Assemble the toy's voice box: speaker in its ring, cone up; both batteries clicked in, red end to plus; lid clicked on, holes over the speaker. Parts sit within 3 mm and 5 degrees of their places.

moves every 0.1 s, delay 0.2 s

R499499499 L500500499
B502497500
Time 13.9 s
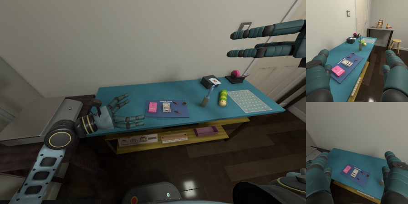C546 R563516319453533582587504548112t519434631i519566631m481566631r481434631e622565261 L482573312584513553553501415112t519566631i519434631m481434631r481566631e404606226

B505489500
B511478501
B516467501
R505502502 B521458501
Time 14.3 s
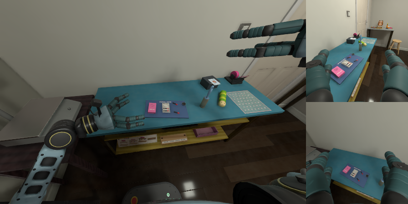C546 R564516322453533582587503549112t519434631i519566631m481566631r481434631e625565265 L483573314584512553554501416112t519566631i519434631m481434631r481566631e407607229

B524452501
B527447501
B528444501
L500499499 B528443501
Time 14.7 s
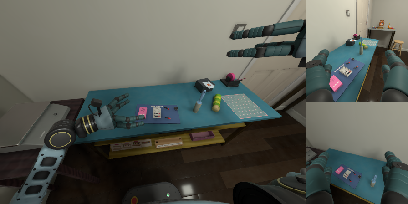C546 R567520328452533581587504549112t519434631i519566631m481566631r481434631e627569271 L486576320583512554554501416112t519566631i519434631m481434631r481566631e409610233

L500499499 B528444501
B526448501
B523454501
B519462501
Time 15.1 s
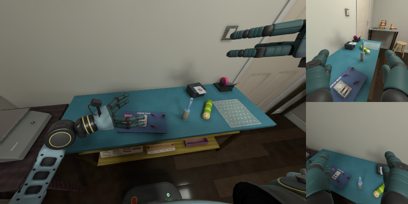C546 R566523324452533582587504549112t519434631i519566631m481566631r481434631e626572267 L485579317583513554554501416112t519566631i519434631m481434631r481566631e407613230

B515471501
B509481501
B504491500
hold
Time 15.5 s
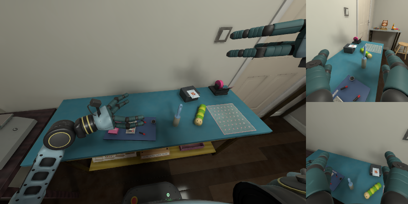C546 R559519321452533581587504549112t519434631i519566631m481566631r481434631e619567263 L478575313583513554554501416112t519566631i519434631m481434631r481566631e400608225

hold
hold
hold
hold
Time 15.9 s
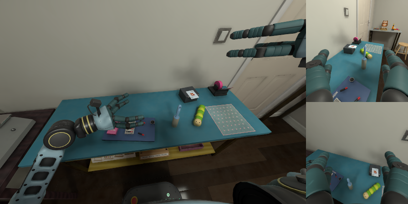C546 R560522321454533582588504548112t519434631i519566631m481566631r481434631e619571263 L479579314584512552553501415112t519566631i519434631m481434631r481566631e401612229

hold
R499499498
hold
hold
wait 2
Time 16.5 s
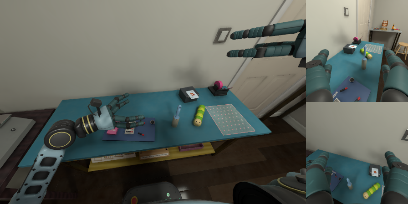C546 R561524323453533582588504548112t519434631i519566631m481566631r481434631e620572265 L480580316584513553553501415112t519566631i519434631m481434631r481566631e402613230

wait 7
L501503501500500501500t500495500i500505500m500505500r500495500
L503506503499499502500t500488500i500512500m500512500r500488500
L507513506497498504500t500488500i500512500m500512500r500488500
L510520510495497507500t500489500i500511500m500511500r500489500
L515528515492495512500t500489500i500511500m500511500r500489500
L518535519489493516500t500489495i500511497m500511497r500489497
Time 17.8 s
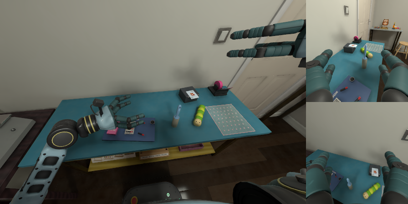C546 R561524323453533582588504548112t519434631i519566631m481566631r481434631e620572265 L481583317583516553554501416093t519554631i519445631m481445631r481555631e402614232

L521541522485491520500t500489490i500511493m500511493r500489493
L523545524482490522500t500491489i500513486m500513486r500487486
L523545524482490522500t500494492i500506491m500506491r500494491
L521543522483490520500t500496494i500505492m500505492r500495492
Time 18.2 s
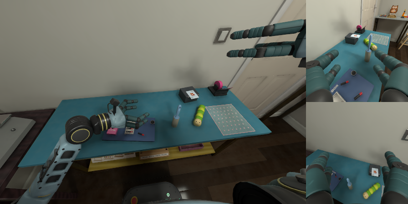C546 R561524323453533582588504548112t519434631i519566631m481566631r481434631e620572265 L487595324575536556560500420066t519540625i519458627m481458627r481542627e408615243

L518537519486492517500t500496499i500505500m500505500r500495500
L515532516489494513500t500500499i500501499m500501499r500499499
L512526513493496508500t500500499i500501498m500501498r500500498
L511522511496497505500i500499498m500499498r500501498
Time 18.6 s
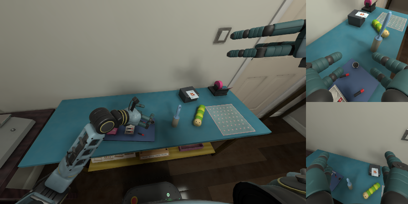C546 R561524323453533582588504548112t519434631i519566631m481566631r481434631e620572265 L494609331559560554567500426052t519534618i519466620m481466620r481534620e417616255

L512524512
L514528513
L515531515
L515531514
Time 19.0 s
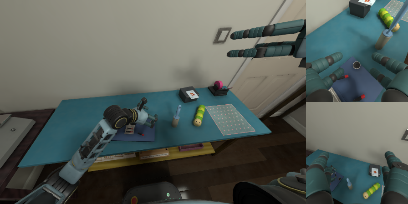C546 R561524323453533582588504548112t519434631i519566631m481566631r481434631e620572265 L498617335554566552570500428053t519534617i519465618m481465618r481535618e421616257

L512525512
L509518508
hold
hold
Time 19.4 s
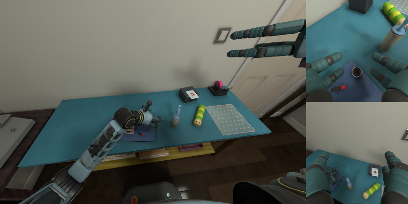C546 R561524323453533582588504548112t519434631i519566631m481566631r481434631e620572265 L502626340553566552570500428053t519534617i519465618m481465618r481535618e425617258

L500501500
hold
hold
hold
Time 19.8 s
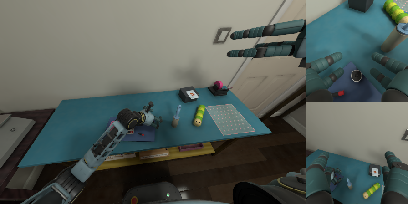C546 R561524323453533582588504548112t519434631i519566631m481566631r481434631e620572265 L503628341554566552570500428053t519534617i519465618m481465618r481535618e426617258

hold
hold
L499499499
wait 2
L499503499t500493495i500510492m500510492r500490492
L499507499
L499515499i500506495m500506495r500494495
L499521499500501499500t500497497i500502497m500502497r500498497
L499521499t500498497i500501498m500501498r500499498
L499517500t500499499i500502499m500502499r500498499
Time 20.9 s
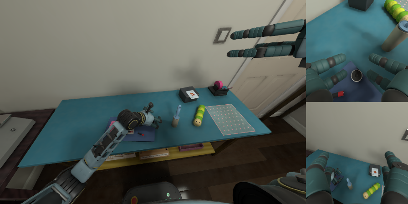C546 R561524323453533582588504548112t519434631i519566631m481566631r481434631e620572265 L503631341554566552570500428038t519528612i519473611m481473611r481527611e425618256

L499510499500500500500t500495498i500508496m500508496r500492496
L499505499t500498499i500503499m500503499r500497499
L499502499t500495497i500507497m500507497r500493497
Lt500502500i500496501m500496501r500504501
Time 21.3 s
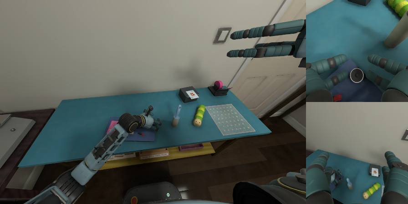C546 R561524323453533582588504548112t519434631i519566631m481566631r481434631e620572265 L503636341554566552569500428030t519524610i519478609m481478609r481522609e425618255

hold
Lm500495502r500505502
Lt500495500i500504500m500504500r500496500
Lt500496498i500506498m500506498r500494498
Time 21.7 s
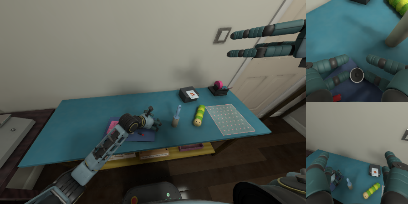C546 R561524323453533582588504548112t519434631i519566631m481566631r481434631e620572265 L503637341554566552569500428032t519525609i519476609m481476609r481524609e425618255

Lt500496500i500504500m500504500r500496500
Lt500496498i500505497m500505497r500494497
Lt500493497i500510495m500511494r500489494
Lt500492495i500511493m500513492r500487492
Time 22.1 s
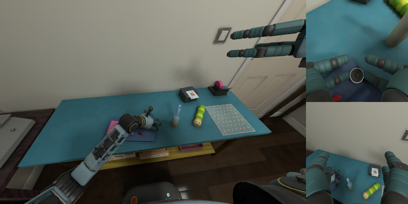C546 R561524323453533582588504548112t519434631i519566631m481566631r481434631e620572265 L503637341554566552569500428024t519520608i519480608m481479609r481521609e425618255

L499498499t500502502i500497503m500500501r500500501
L498494499
L496488499m500500501
L492482499
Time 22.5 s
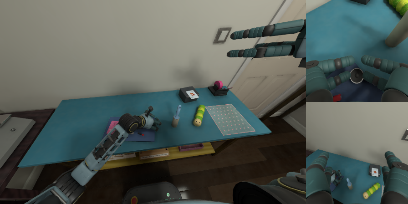C546 R561524323453533582588504548112t519434631i519566631m481566631r481434631e620572265 L503637341554566552569500428014t519516607i519486606m481480609r481520609e425618255

L486478498m500502500r500499500
L475482497500499500500
L464488496500497500500m500503499
L450494495500495500500
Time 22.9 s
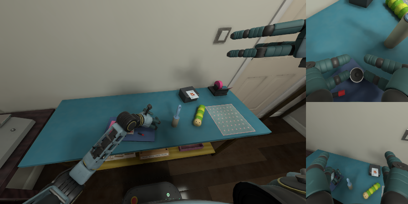C546 R561524323453533582588504548112t519434631i519566631m481566631r481434631e620572265 L500631340554566552569500428022t519519609i519481609m481479610r481520610e423617255

L441498494500494500500r500498499e463493478
L440499494500494500500e462491477
L444500495500495501500
L456500496500496501500m500503498r500497499
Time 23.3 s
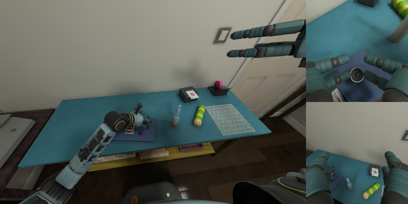C546 R561524323453533582587504548112t519434631i519566631m481566631r481434631e620573265 L485629339551566555573500432022t519519609i519481609m481480610r481521610e412616249

L469500497
L482500498r500497498
Lm500503498
Lr500497498
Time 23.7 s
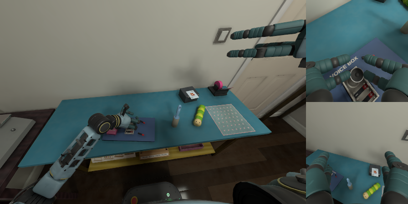C546 R561522321454533582588504548112t519434631i519566631m481566631r481434631e619571262 L471628337549566556575500434022t519519609i519481609m481480610r481520610e404612243

hold
Lr500496498
hold
L500500499
L500503498
L500507498499500499500
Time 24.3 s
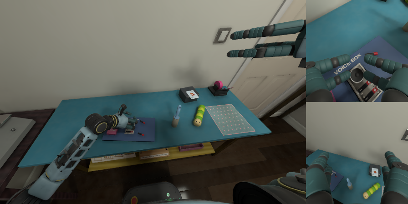C546 R561522321454533582588504548112t519434631i519566631m481566631r481434631e619571262 L470628337549567556575500434022t519519609i519481609m481480609r481520609e404612243

L500510498m500504498
L499511499r500496498
L499511499
L499509499
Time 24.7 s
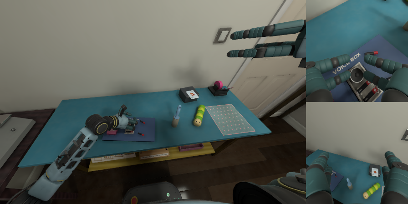C546 R561522321454533582588504548112t519434631i519566631m481566631r481434631e619571262 L470630336549567556575499434022t519519609i519481609m481480609r481520609e404612242

L500506499
Lm500504497
hold
Lr500495498
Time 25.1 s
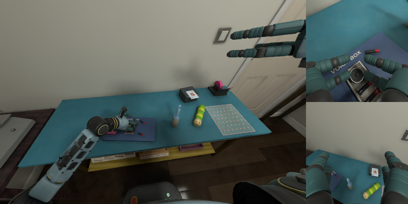C546 R561522321454533582588504548112t519434631i519566631m481566631r481434631e619571262 L470633336549567556575499434022t519519609i519481609m481480609r481520609e404613241

hold
Lm500504498
Lt500504500i500496500m500500498r500500498
hold
Lm500499499r500501498
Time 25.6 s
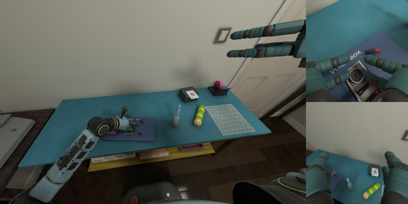C546 R561522321454533582588504548112t519434631i519566631m481566631r481434631e619571262 L470633336549567556575499434024t519520609i519480609m481480609r481520609e404613241

Lr500501499
L499499499m500499500
L499495499m500499500r500501500
L500489499m500499501r500502501
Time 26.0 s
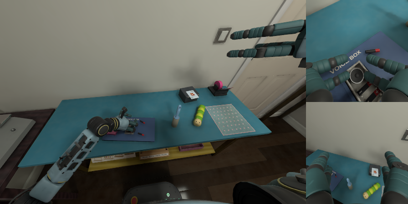C546 R561522321454533582588504548112t519434631i519566631m481566631r481434631e619571262 L470633336549567556575499434030t519523609i519477609m481479608r481521608e404613241

L501481498m500499501
L502476497m500499501
L503479496501502500500
L505485494500506500500
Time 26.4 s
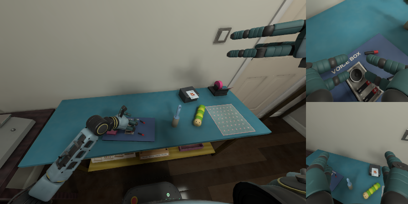C546 R561522321454533582588504548112t519434631i519566631m481566631r481434631e619571262 L470629336549567556575499434030t519523609i519477609m481478609r481523608e404612242

L508491491500513500500
L511495488499520501500
L514497485499527501500
L517499482499533502500
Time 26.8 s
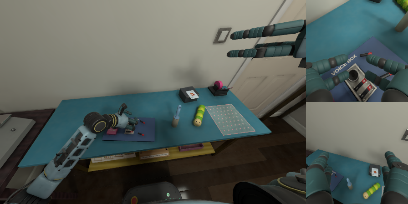C546 R560522321454533582588504548112t519434631i519566631m481566631r481434631e619571262 L472625334555567550568500426030t519523609i519477609m481477609r481523609e402611245

L517500481499537502500
L517501480499538501500
L516501480499539501500
L515500479500539501500
